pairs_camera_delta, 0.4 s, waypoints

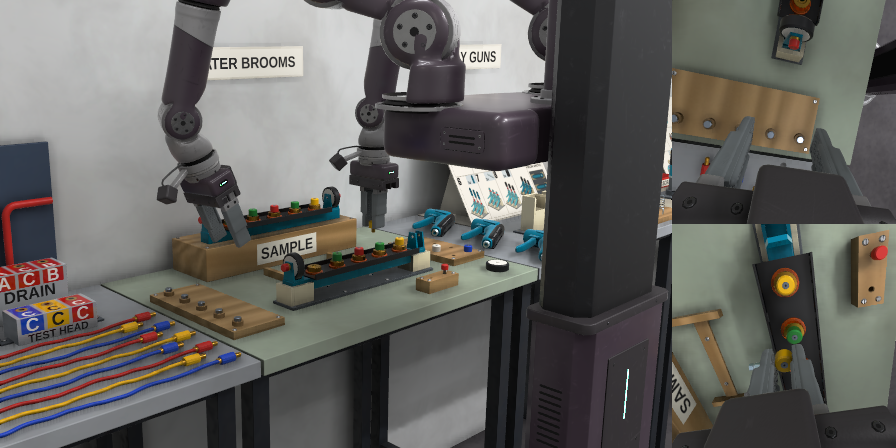R 77 -6 1670, 0 97 24, 68 18 -71, 17. L -185 19 1408, 30 85 43, 69 12 -71, 60. Base. Camera 1298, 0 -97 -23

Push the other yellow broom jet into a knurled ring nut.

R: position x=-87 y=+26 z=-92 rotation rx=-0.4 ry=-0.1 rz=+0.3 grip=-17 | L: position x=+0 y=+0 z=+0 | base forward=+0 left=+0 turn_left=+0.0
